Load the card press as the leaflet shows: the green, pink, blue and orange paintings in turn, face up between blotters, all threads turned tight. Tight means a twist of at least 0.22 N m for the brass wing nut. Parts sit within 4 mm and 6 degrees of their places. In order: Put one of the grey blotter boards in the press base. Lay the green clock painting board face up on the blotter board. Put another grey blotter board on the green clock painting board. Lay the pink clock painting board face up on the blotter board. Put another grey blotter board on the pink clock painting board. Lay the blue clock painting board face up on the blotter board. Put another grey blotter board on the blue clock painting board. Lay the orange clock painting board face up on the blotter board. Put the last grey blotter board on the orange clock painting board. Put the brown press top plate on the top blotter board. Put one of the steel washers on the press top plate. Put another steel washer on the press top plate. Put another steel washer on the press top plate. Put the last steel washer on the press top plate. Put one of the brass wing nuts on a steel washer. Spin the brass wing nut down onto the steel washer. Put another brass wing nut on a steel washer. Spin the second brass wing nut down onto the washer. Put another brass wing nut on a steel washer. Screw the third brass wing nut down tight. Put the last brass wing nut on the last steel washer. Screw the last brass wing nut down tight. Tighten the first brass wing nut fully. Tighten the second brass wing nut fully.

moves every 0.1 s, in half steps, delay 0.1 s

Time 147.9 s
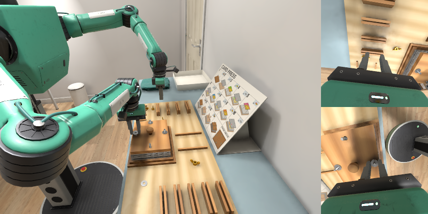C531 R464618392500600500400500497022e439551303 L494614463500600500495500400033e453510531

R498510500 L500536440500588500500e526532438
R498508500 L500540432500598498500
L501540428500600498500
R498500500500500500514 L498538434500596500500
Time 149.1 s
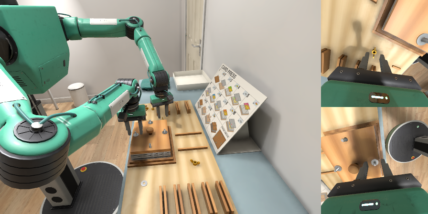C531 R464616390500600501400500497040e438549301 L494629438501600501404501472033e460524509

R516470419
R522482400e448460435
R523496390e442460436
R522510392
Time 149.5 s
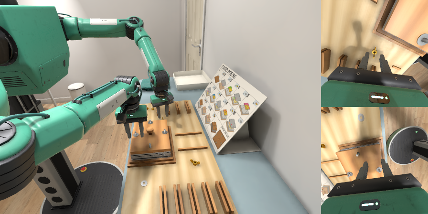C531 R468611375500600500400500497040e431543291 L495629438501600501404501472033e460524509

R522534400
R519552409
R515564425
R512564441
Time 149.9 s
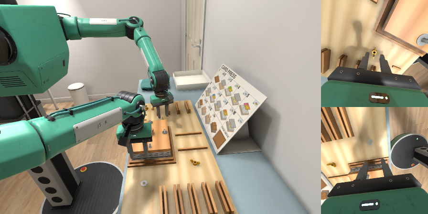C531 R472617353500600500400500497040e419539281 L494629438501600501404501472033e460524509

R508550461
R504530476
R501512490
hold
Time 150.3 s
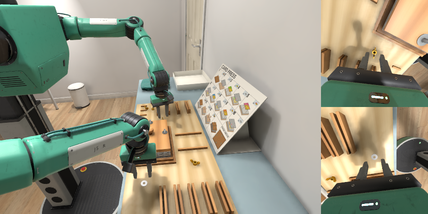C531 R475629343500600500400500497040e415541280 L495629438501600501404501472033e460524509

hold
hold
R498498502
hold
R498498504
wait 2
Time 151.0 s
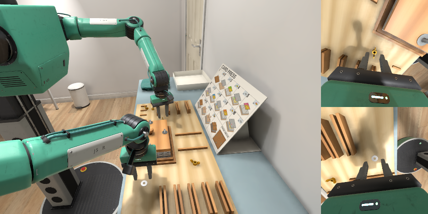C531 R475629343500600500400500497040e415541280 L495629438501600501404501472033e460524509

hold
R498504502
R498512502
R496524502
R496532502
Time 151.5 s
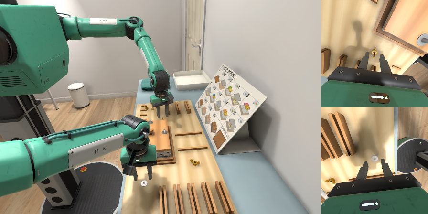C531 R475630343500600500400500497040e416542280 L494629438501600501404501472033e460524509

R498534502
R500526502
R498514502
hold
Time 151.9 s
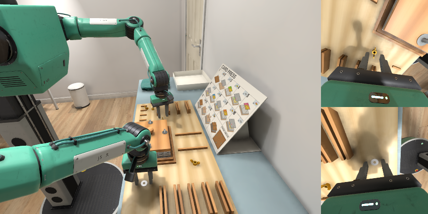C531 R475637343500600500400500497040e416545282 L495629438501600501404501472033e460524509

R498500502
hold
R498500502500500500481
hold
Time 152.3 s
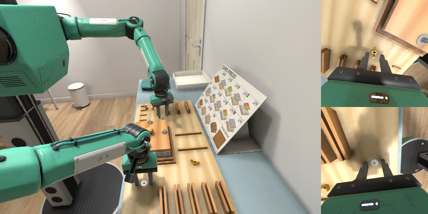C531 R475638343500600500400500497040e416545282 L494629438501600501404501472033e460524509

hold
hold
R498498500
R498492500
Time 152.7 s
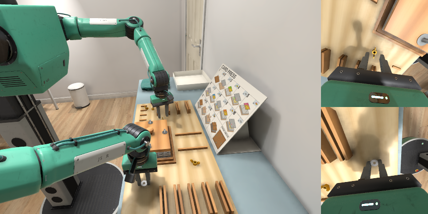C531 R475638343500600500400500497022e416545282 L495629438501600501404501472033e460524508

R498478504
R499456510
R502432522e512476499
R506414539
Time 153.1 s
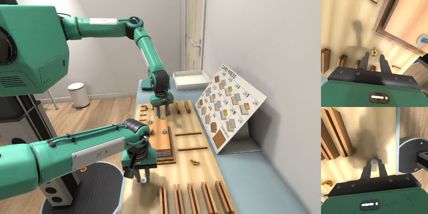C531 R475632344500600500400500497022e416544281 L495629438501600501404501472033e460524509

R511410557
R513418576
R514436586
R516456590
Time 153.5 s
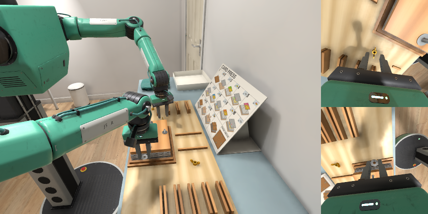C531 R477614357501600500400501497022e422540283 L495629438501600501404501471033e460524509

R514476580
R510492561e544508542
R504498539e529504529
R500500518
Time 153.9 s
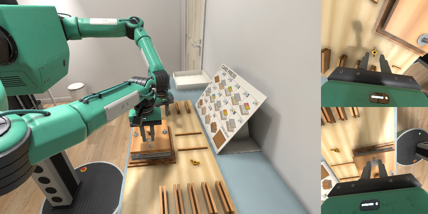C531 R480611372500600500400500497022e433542293 L495629438501600501404501472033e460524508

R497500506
R498498502
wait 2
R498506500
R498512498
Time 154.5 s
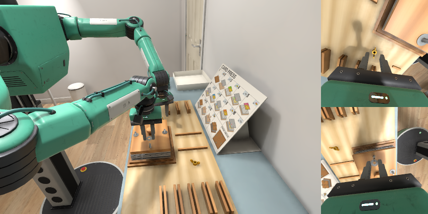C531 R481611373500600500400500497022e434542294 L495629438501600501404501472033e460524509

R498518496
R500520496
R500520498
R498514502
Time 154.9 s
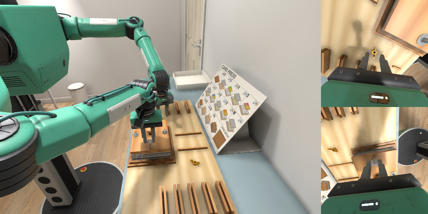C531 R481614372500600500400500497022e434543294 L495629438501600501404501472033e460524509

R498508504
R498506502
R498504502
R498502502
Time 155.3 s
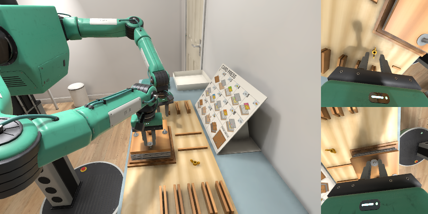C531 R481617372500600500400500497022e434545295 L495629438501600501404501472033e460524509

hold
hold
hold
R498500502 L498504502
R498504502 L498514502
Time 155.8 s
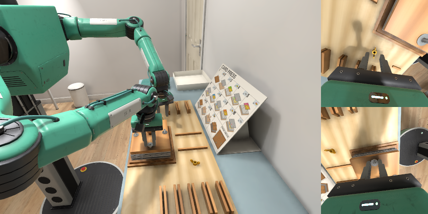C531 R481618372500600500400500497022e434545295 L495629438501600501404501472033e460524509

R498508502 L498526502498498500500
R498510502 L498532502
R498508502 L498530502500498500500
R498506502 L498524502500498500500
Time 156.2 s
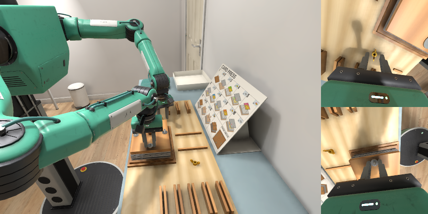C531 R481620372500600500400500497022e434546295 L495635438500600500404500471033e460529507

L496514502
R498500502502500500514 L498504502
L498500502
hold
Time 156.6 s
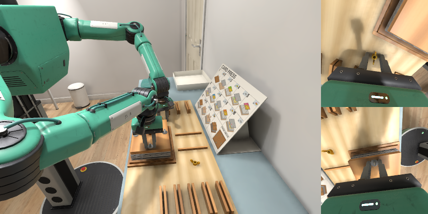C531 R481621372500600500400500497028e433546295 L495638438500600500405500470033e460530507

hold
L498500502500500500482
R498496502
R498492502
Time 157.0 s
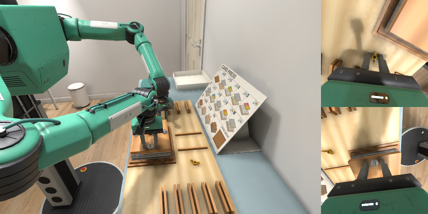C531 R481621372500600501400500497036e433546295 L494638438500600500405500470017e460530507

R500480498498498500500 L498500502500500500497
R505466492498494500500
R516456477500482498500 L498494502
R528456458500466500500 L498486500
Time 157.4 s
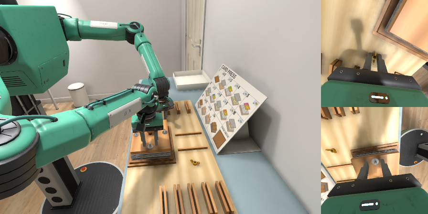C531 R482616371500600500400500493036e433544294 L494638438500600500405500470016e460530507

R545468432500448500500 L498464496500492500500
R556484415500432500500e488470481 L499442490500482500500e504462500
R563496404500424500500e490474483 L500418478500464500500e505448494
R565504404498422498500e493484489 L499404464500444500500e504444484
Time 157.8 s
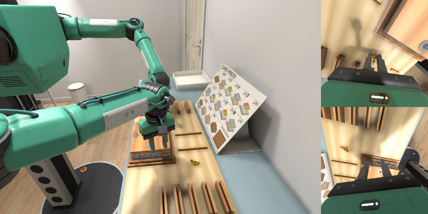C531 R492611356500600500411500454036e430538289 L495629437500600500408500461016e460525507

R563508410498428498500e496494496 L497410445500426500500e507452467
R556506421500436498500e502494500 L497426427500416500500
R540504442500452498500 L499454407500410500500
R524502462498468498500 L500476394500408500492
